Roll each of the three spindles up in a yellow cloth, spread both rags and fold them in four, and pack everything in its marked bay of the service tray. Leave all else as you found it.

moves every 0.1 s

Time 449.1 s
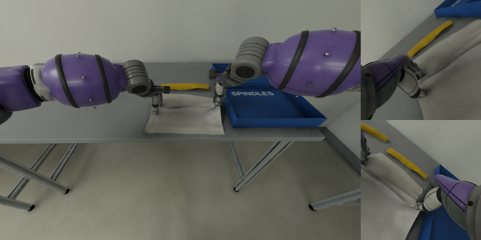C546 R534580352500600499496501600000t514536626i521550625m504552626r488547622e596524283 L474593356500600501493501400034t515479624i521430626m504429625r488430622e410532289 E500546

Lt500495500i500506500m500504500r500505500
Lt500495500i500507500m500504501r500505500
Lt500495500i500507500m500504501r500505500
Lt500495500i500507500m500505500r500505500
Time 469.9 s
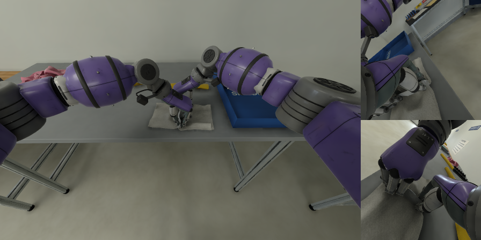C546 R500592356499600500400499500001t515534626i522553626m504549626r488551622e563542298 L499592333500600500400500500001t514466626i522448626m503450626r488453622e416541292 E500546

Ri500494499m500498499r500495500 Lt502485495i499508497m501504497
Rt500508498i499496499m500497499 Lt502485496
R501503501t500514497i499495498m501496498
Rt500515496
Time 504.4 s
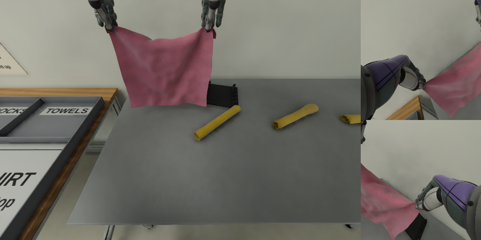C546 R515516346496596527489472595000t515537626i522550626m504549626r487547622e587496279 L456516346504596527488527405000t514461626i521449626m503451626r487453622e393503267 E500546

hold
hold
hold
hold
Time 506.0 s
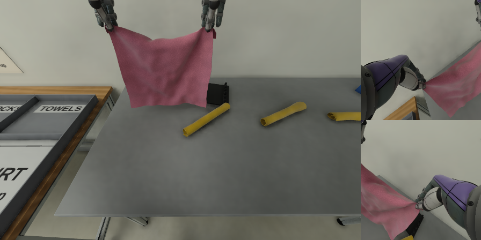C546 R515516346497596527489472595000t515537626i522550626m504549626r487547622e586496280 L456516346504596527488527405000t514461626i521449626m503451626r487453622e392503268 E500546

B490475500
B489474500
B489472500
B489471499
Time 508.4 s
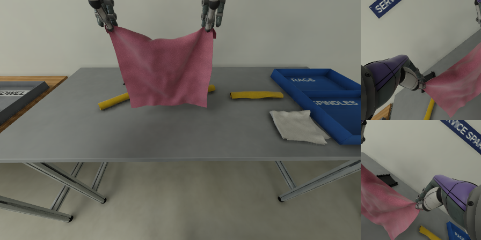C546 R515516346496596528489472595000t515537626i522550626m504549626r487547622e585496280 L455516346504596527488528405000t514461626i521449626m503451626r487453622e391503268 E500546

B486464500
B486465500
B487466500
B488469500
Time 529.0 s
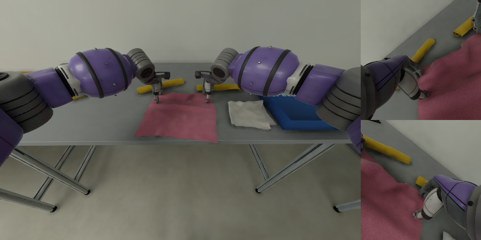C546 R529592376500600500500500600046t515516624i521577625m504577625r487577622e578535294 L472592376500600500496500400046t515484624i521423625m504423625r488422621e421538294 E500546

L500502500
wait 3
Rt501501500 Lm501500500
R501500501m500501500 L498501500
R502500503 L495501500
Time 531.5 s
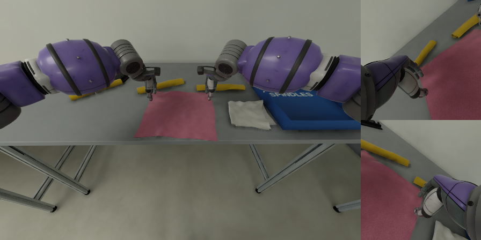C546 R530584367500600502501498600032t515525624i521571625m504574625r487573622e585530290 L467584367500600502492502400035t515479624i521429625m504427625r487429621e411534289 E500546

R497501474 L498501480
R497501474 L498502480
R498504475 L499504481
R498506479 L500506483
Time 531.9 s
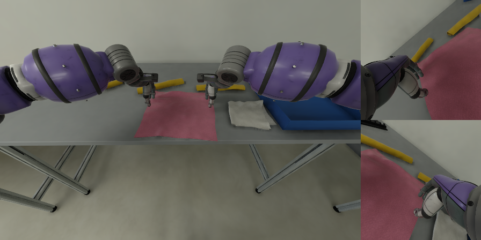C546 R529585356500600502501498600035t515522624i521572625m504572625r487573622e590531287 L466585359500600502492502400036t515479624i521428625m504427625r487427621e405534285 E500546

R499508485 L500507486
R499507491 L500506491
R500503496
L500501499
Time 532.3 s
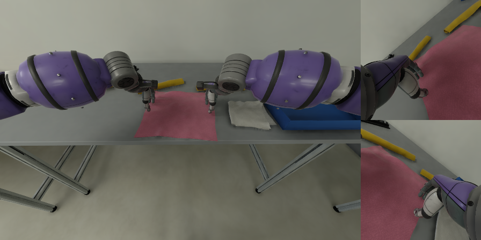C546 R528587352500600502501498600035t515522624i521572625m504572625r487573622e592532286 L466587355500600502492502400036t515479624i521428625m504427625r487427621e403535284 E500546

R500500500
hold
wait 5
R500504500 L500504501
R501508500 L500508502
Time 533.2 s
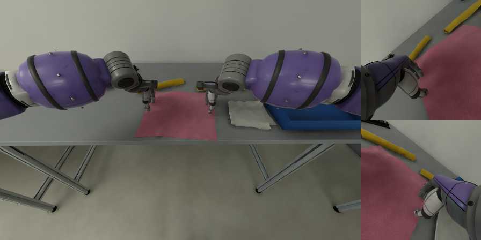C546 R528587352500600501501499600035t515522624i521572625m504572625r487573622e592532286 L466587355500600501492501400036t515479624i521428625m504427625r487427621e403536284 E500546

R501509500e500502500 L500510502
R501508500e500500500 L500509502
R500508500 L500508502
R500509500 L500508501
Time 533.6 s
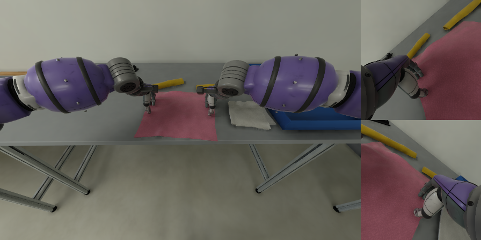C546 R529591352500600501501499600035t515522624i521572625m504572625r487573622e592533286 L466591356500600501492501400036t515479624i521428625m504427625r487427621e404537284 E500546

L500505501
hold
L500502500
hold
Rt500501500i500498500m500498500r500496500 Lt500497500i500502500m500502500r500503500
Rt500504500i500496500m500496500r500494500 Lt500495500i500505500m500504500r500505500
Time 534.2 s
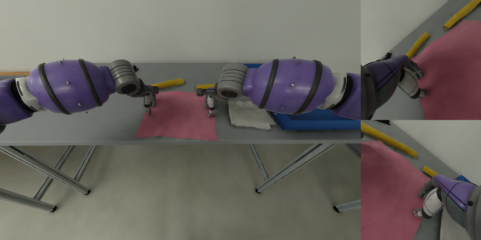C546 R529592352500600501501499600035t515522624i521572625m504572625r487572622e592534286 L466592356500600501492501400036t515479624i521428625m504428625r487428621e404538284 E500546

Ri500496500m500496500r500494500
Ri500496500m500496500r500494500 Lt500496500i500505500m500504500r500505500
Rt500503500i500496500m500496500r500494500 Lt500496500i500505500m500504500r500505500
Rt500503500i500496500m500496500r500494500 Li500505500m500504500r500505500
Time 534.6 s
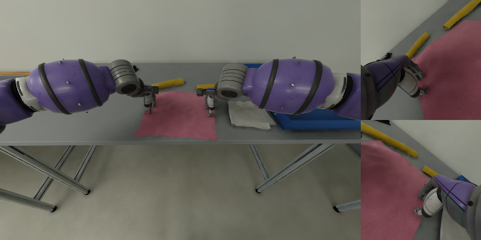C546 R528592352500600501501499600026t515525624i521567625m504567625r487564622e592534286 L466592356500600501492501400026t515475624i521434625m504433625r487434621e404538284 E500546

Ri500496500m500495500r500494499 Lt500496500i500505500m500504500r500505500
Rt500503500i500496500m500495500r500494499 Lt501496500i500505500m500504500r500505500
Rt500504500i500496500m500495500r500494500 Lt501495500i500505500m500504500r500505500
Ri500495500m500495500r500495500 Lt500495500i500505500m500504500r500505500
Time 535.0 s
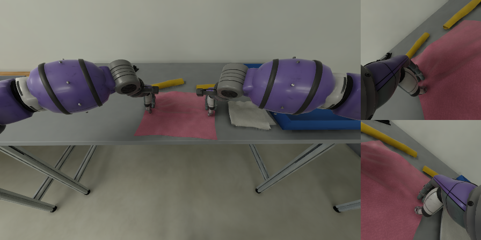C546 R529592352500600501501499600018t515528624i521562625m504561625r487557621e592534286 L466592356500600501492501400017t515471624i521440626m504438625r487441621e404538284 E500546

Rt500504500i500495500m500495500r500495500 Lt500495500i500506500m500504500r500505500
Rt500504500i500495500m500495500r500495500 Lt500495500i500506500m500504500r500505500
Rt500504500i500495500m500495500r500495500 Lt500494500i500506500m500504501r500505500
Rt500505500i500495500m500495500r500495500 Lt500493499i500507499m500505500r500505500
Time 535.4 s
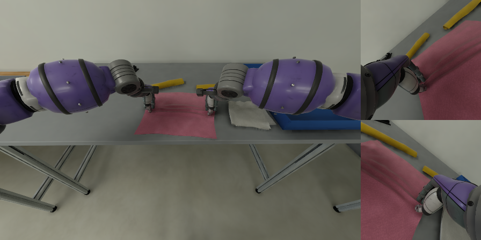C546 R529592352500600501501499600009t515532624i521557625m504555625r487551622e592534286 L466592356500600501492501400009t515468625i521445626m504442625r487446622e404538284 E500546

Rt500505500i500495500m500495500 Lt500493500i500507499m500505500r500505500
Rt500505500i500495500m500495500 Lt500493499i500506498m500506499r500505500
Rt500505500i500495499m500495500 Lt500493500m500505500
Rt500506500i500495499 Lt500498499i500502499m500505500
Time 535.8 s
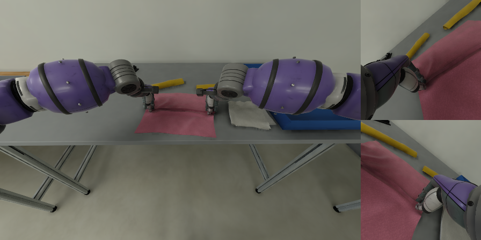C546 R529592352500600501501499600000t515536625i521551626m504549626r487547622e592534286 L466592356500600501492501400000t515464626i522451625m504448626r487453622e404538284 E500546

Rt500505500 Lm500506500
Rt500507498i499495499m500498499 Lt501490497i499504498m500503498
Rt501513496i499492497m500495498 Lt501484496i499506498m501502498
Lt501483496
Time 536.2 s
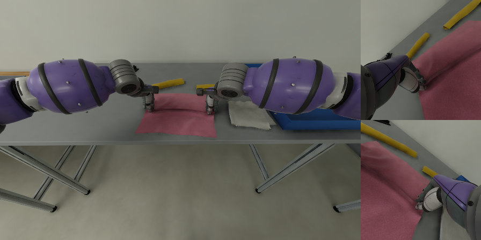C546 R528592352500600501501499600000t515535626i521550625m504548626r487547622e592534286 L466592356500600501492501400000t515465626i521452625m504449626r487453622e404538284 E500546

hold
Rt501514496i499493497
Lm500504498
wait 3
R500497500 L500498500e499495500
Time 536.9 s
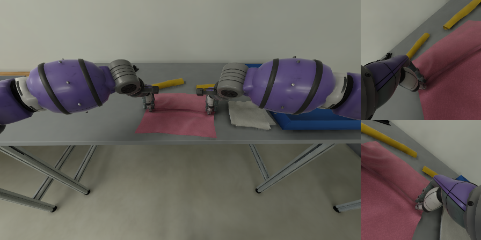C546 R528592352500600502501498600000t515535626i522549625m504548626r487547622e592534286 L466592356500600502492502400000t515464626i522451625m504448626r487453622e404538284 E500546

R500491499 L500491499
R500483497 L500483497
R500478495499500500500 L499478494499500500500
R500477492498499500500 L500477490
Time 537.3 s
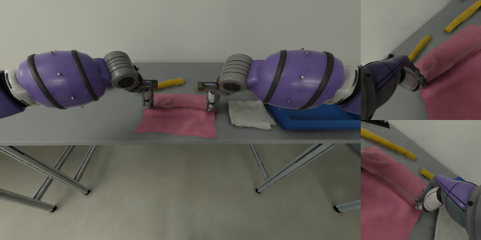C546 R529586350500600501501499600000t515535626i522548625m504548626r487547622e593531285 L466586354500600501492501400000t514461625i522450625m504452625r487453622e403534284 E500546

R500477490 L500477487499499500500
R500478488499499500500e506487495 L500479485498498500500
R500479487499498500500e505485495 L501479486
R500480488498498499500 L501479486498499500500
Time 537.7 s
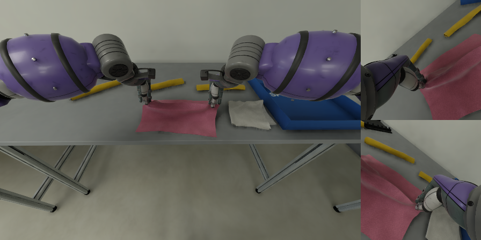C546 R529577346500600499499501600000t515535626i522548625m504548626r487547622e595526283 L466577349500600499494499400000t513459625i522452625m504451625r487453622e401530282 E500546

R500480488 L500479486
R501480488498499500500 L500480485498498501500
R501480486 L501480484
R501483484498499500500 L502483482498499500500t502497499i499499500m500499500r500496500
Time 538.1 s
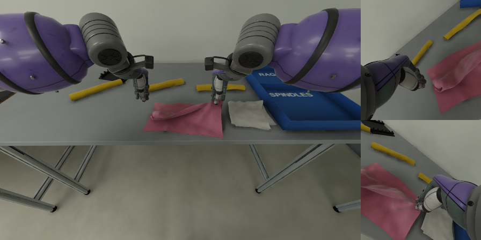C546 R529568340500600497497503600000t515535626i522548625m504548626r487547622e597522281 L467568342500600497496497400000t513459625i522452625m504451625r487453622e400526281 E500546

R500485482498499500500 L501486480498500500500m500499500e495490495
R500487481498500500500 L500487479498500500500t502496499m500501500e494490494
R501488480498500500500 L500488478498500500500e495491495
R501489479498500500500 L501488477498500500500i500502499
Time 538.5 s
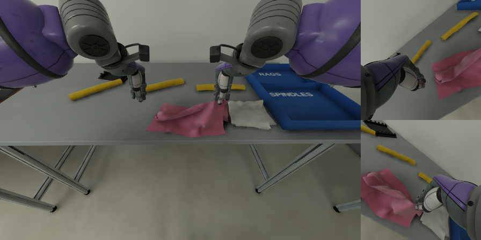C546 R529562332500600495497505600000t515535626i522548625m504548626r487547622e599519279 L467562333500600495496495400000t513459624i521450625m504450625r487449622e398522279 E500546

R501489479497500500500 L501489477498500500500m500501499
R500490479 L501491477497500500500
R500492479498500500500e504492494 L500493477
R501497477497500499500 L500496476497500501500t502495499
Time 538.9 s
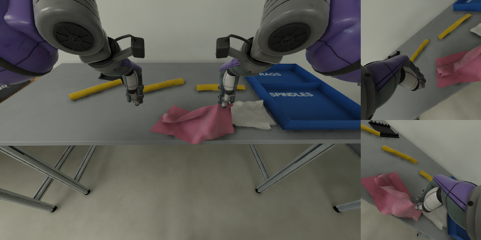C546 R529558323500600492497508600000t515535626i522548625m504548626r487547622e601517276 L467558323500600492496492400000t513458624i521450625m504450625r487449622e396520276 E500546

R500501476496500500500 L500500476497500500500
R500504476497500500500 L500504476497500500500
R500505477497500500500 L500505477497500500500t502496499
R500504481 L501505480497500500500
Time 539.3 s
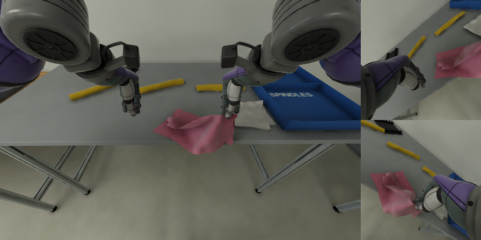C546 R530560313500599488497512599000t515535626i522548625m504548626r487547622e603517274 L467560313500599488496488401000t513458625i521449625m504449625r487449622e394520274 E500546

R500503486498500500500 L500504486t502497499
R500502492 L500502493
L500500498499500501500
Lt502497498
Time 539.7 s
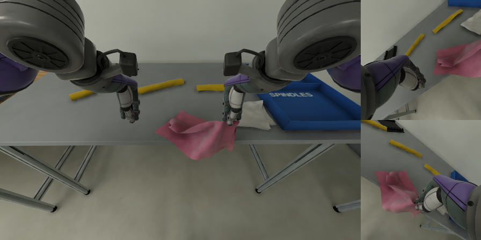C546 R530561309500599486497514599000t515535626i522548625m504548626r487547622e604517273 L467560309500599487497487401000t513458625i521450625m504449625r487449622e393520274 E500546

hold
hold
Lt502496499
L500501500500501500500t502497499i500501500r500499500
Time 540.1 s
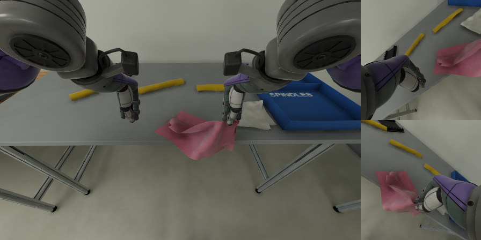C546 R530561309500599486497514599000t515535626i522548625m504548626r487547622e604517273 L467560309499599486496486401000t513459624i521450625m504450625r487449622e393520274 E500546

L502502502500502499500t501506501i501491502m500491502r500490502
L504503504501504499500t501525502i501479502m500479502r499477502
L507504507502506500500t501537501i501464501m500463501r499468500
L510505509502508500500t500531499i499473499m500470499r501476499
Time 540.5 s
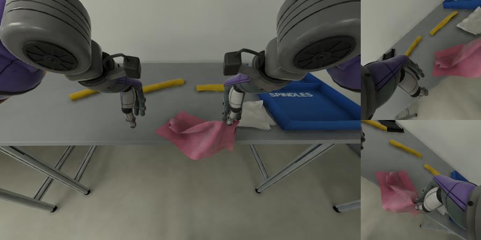C546 R530561309500599486497514599000t515535626i522548625m504548626r487547622e604517273 L469562311499599488490488401049t515486626i522422628m504422627r486422623e394521275 E500546

L511506509502509499500t501517498i499480498m500481498e503502503
Re499496499 L511506509502510499500r501491499
L510505509502510499500
L510506509502509499500t500501500m500499500r500495499
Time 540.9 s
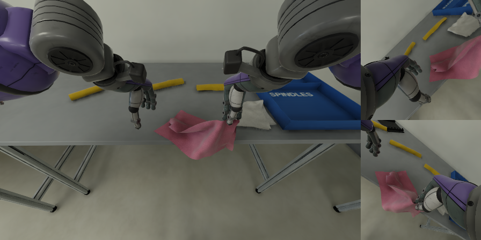C546 R529560309500599486497514599000t515535626i522548625m504548626r487547622e604516273 L473563315498600490477490403071t515496624i521410626m504410625r487411622e395522277 E500546

L510507510502509499500
L511506510502509500500
L511506509502509500500
L511506509502509499500
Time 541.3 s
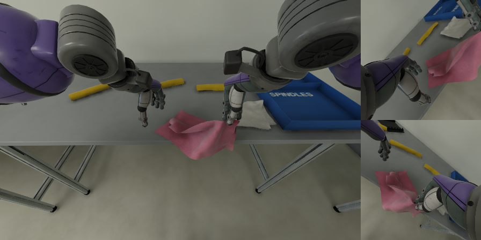C546 R529560309500599486497514599000t515535626i522548625m504548626r487547622e604516273 L479567319497600494463493408072t515497624i521410626m504410625r488409621e398524279 E500546

L512507509503509499500
L514509509503509499500
L517510509502510499500
L518511509502509498500
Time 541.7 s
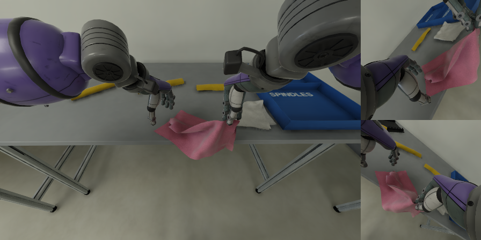C546 R530560309500599486497514599000t515535626i522548625m504548626r487547622e604516273 L485570324498600497450496413072t515497624i521410626m504410625r488409621e400527282 E500546

L519511509502509498500
L519511509502509499500
L518512508502509499500e511505508
L517513507502509498500
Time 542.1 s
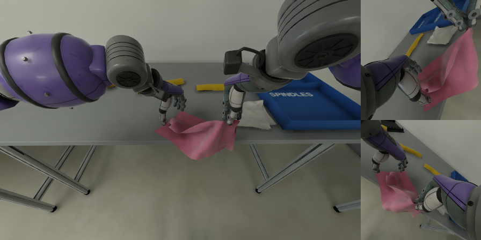C546 R529560309500599486497514599000t515535626i522548625m504548626r487547622e604516273 L493575327500600500439500421072t515497624i521410626m504410625r488409621e405531285 E500546

L511516505
L506520503501503499500
L502518501
L500513500500500500500
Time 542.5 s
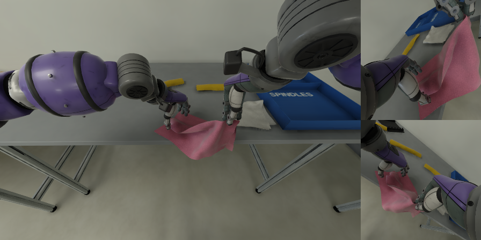C546 R529560309500599486497514599000t515535626i522548625m504548626r487547622e604516273 L495583328501600501436501423072t515497624i521410626m504410625r488409621e407535286 E500546

L500507500
hold
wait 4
L499499500
hold
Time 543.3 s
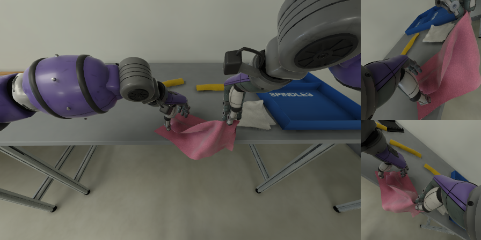C546 R530560309500599486497514599000t515535626i522548625m504548626r487547622e604516273 L495584328501600501436501423072t515497624i521410626m504410625r488409621e407536286 E500546

hold
hold
L500504500502500498500
L499508500505500496500
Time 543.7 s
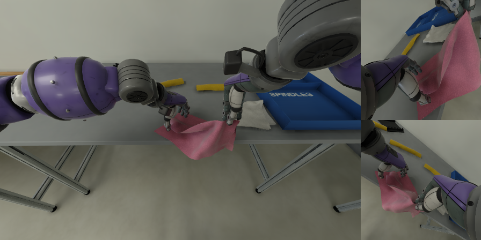C546 R530560309500599486497514599000t515535626i522548625m504548626r487547622e604516273 L495584329502600502436502423072t515497624i521410626m504410625r488409621e406536286 E500546

L499510499506500495500
L499510499506500495500
L499509499506500495500
L499509499505500496500
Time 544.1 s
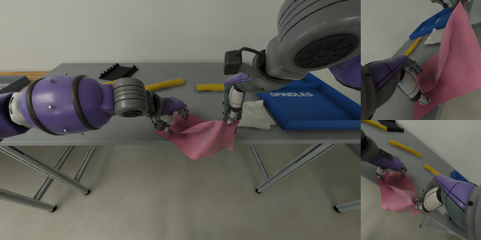C546 R530560309500599486497514599000t515535626i522548625m504548626r487547622e604516273 L495588329509599511437514424072t515497624i521410626m504410625r488409621e403542283 E500546

L500506499503500497500
Le498499499
hold
hold
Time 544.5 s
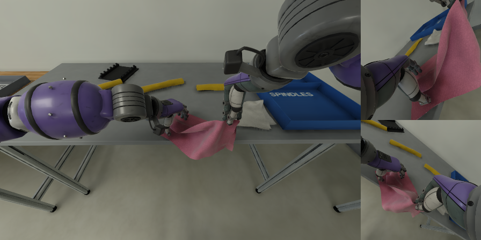C546 R530560309500599486497514599000t515535626i522548625m504548626r487547622e604516273 L495590328511598513437518424072t515497624i521410626m504410625r488409621e402542282 E500546

hold
Lt500496500i500502500m500503500r500503500
L501500501t500490500i500507500m500508500r500509500
Lt500487500i500511500m500512500r500512500
L501501502t500488500i500511500m500512500r500512500
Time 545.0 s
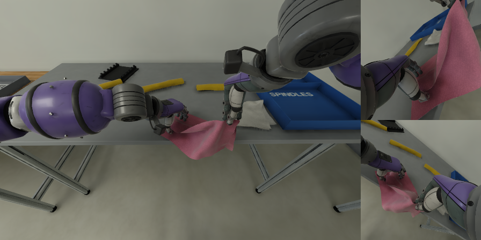C546 R530560309500599486497514599000t515535626i522548625m504548626r487547622e604516273 L495590329511598513437518424052t515486624i521418626m504419625r488419621e402542282 E500546

L501501502t500489500i500511500m500512500r500512500
Lt500491500i500512500m500512500r500512500
L501500501t500491500i500513500m500512500r500512500
L502500502t500491500i500512500m500511500r500510500
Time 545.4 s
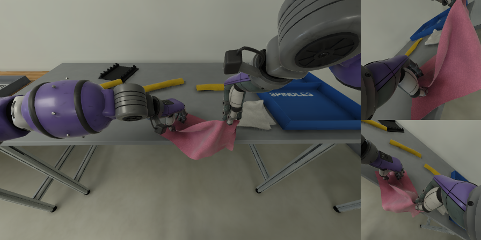C546 R529560309500599486497514599000t515535626i522548625m504548626r487547622e604516273 L496590329511598513437517424026t515475624i521433626m504434625r488434622e402543282 E500546

L502501502t500491500i500507500m500505500r500505500
Lt500500499r500506500
L501501501t500496499i499505499m500503499r500507500
Lt500494498i499507498m500505499r500507500
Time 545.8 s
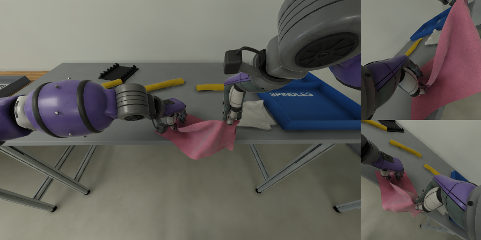C546 R530560309500599486497514599000t515535626i522548625m504548626r487547622e604516273 L496590330511598513437518424015t515470624i521440625m504439625r487442622e403543283 E500546

L501501501m500504499
L501501502t500495499
L501501502i500502500m500501500r500502500
L501501501t500497500m500501500
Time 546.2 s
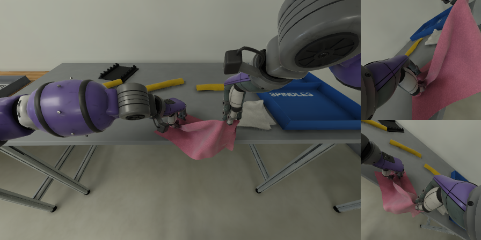C546 R530560309500599486497514599000t515535626i522548625m504548626r487547622e604516273 L497590331511598513437518424007t515465623i520444624m504442624r488445622e404543283 E500546

L501501501i500503499m500501500
L501501502i500503499m500501500r500502500
L502501502t501500500i500502500
L502501501t500501501i500500501
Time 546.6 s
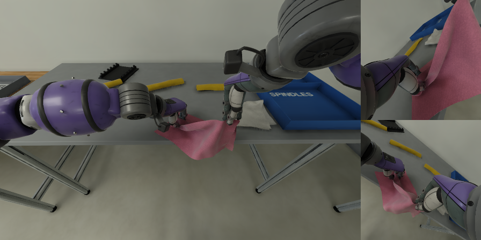C546 R530560309500599486497514599000t515535626i522548625m504548626r487547622e604516273 L497591331511598513437517424004t516464623i520446624m504444624r487448622e404543283 E500546

L501501501t500502501r500501500
L501501501m500501501r500501500
Lr500502500
hold
Li500501500m500501500
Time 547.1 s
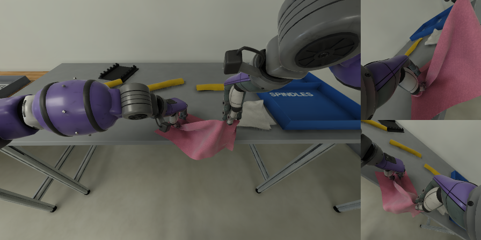C546 R530560309500599486497514599000t515535626i522548625m504548626r487547622e604516273 L498591332511598513437518424004t515465624i520446625m504445625r487450622e405543284 E500546

Lr500501500
Lt500499500i500502500m500501500
Lt500494499i500504499m500502499
Lt501489497i500506498m500504499
Lt501488496i500507497m500505498r500501500
Lt501489496i500507497r500502500
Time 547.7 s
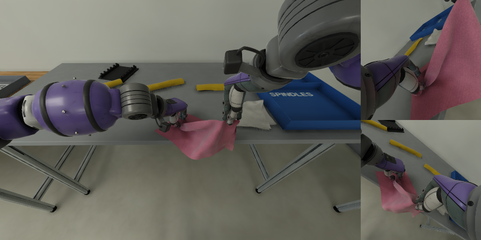C546 R530560309500599486497514599000t515535626i522548625m504548626r487547622e604516273 L498591331511598513437518424000t516461623i521448625m504448624r487451622e405543284 E500546

hold
hold
hold
hold
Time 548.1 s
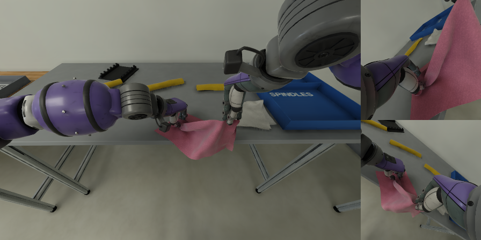C546 R530560309500599486497514599000t515535626i522548625m504548626r487547622e604516273 L498591332511598513437518424000t516461623i521448625m504448624r487452622e405543284 E500546

hold
hold
L500499500
L499496501500499501500
L498492501499497501500
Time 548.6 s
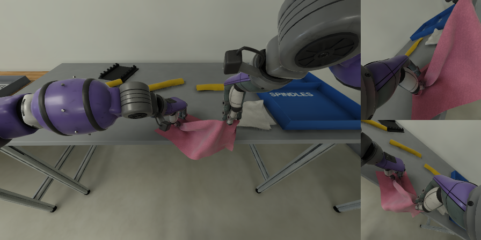C546 R530560309500599486497514599000t515535626i522548625m504548626r487547622e604516273 L497590332511599513438517424000t516461623i521448625m504448624r487452622e405543284 E500546

L497487501499495501500
L495484501498494501500
L494484499497494502500
L493486497497493502500
